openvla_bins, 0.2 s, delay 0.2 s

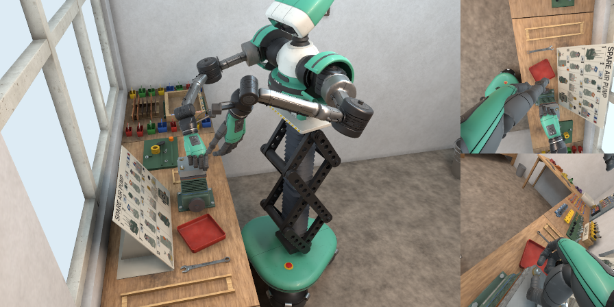R -108 54 1474, 4 83 56, 39 50 -77, 10, tips 17 29 106, 17 65 108, 7 43 73, -10 40 64, -22 39 57. L -54 -62 1178, -62 0 78, -27 -94 -22, 10, tips 69 -88 87, 29 -109 120, 5 -116 127, -18 -110 121, -41 -93 104. Base. Camera 1057, -4 -83 -56

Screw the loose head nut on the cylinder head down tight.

128 128 128 127 127 128 26 128 128 128 128 128 128 128 128 128 128 128 129 128 128 129 128 128 128 128 128 128 26 128 128 128 128 128 128 128 128 128 128 128 128 128 128 128 128 128 128
